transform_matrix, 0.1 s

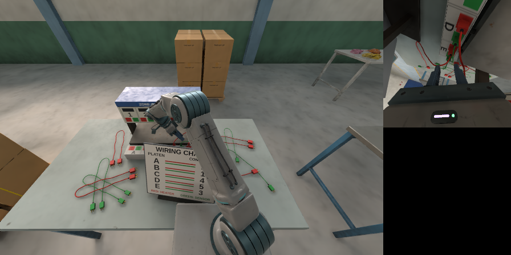R 521 220 174, -9 -61 -79, 90 29 -32, 34. Base. Camera 6 151 767, 71 1 -70, 1 -100 0
matrix: -0.421 0.903 -0.085 0.521 0.741 0.288 -0.607 0.220 -0.523 -0.318 -0.790 0.174; gripper: 0.034
base: 0.000 0.000 0.000

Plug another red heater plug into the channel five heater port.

matrix: -0.635 0.760 -0.139 0.516 0.705 0.496 -0.506 0.154 -0.316 -0.419 -0.851 0.178; gripper: 0.037
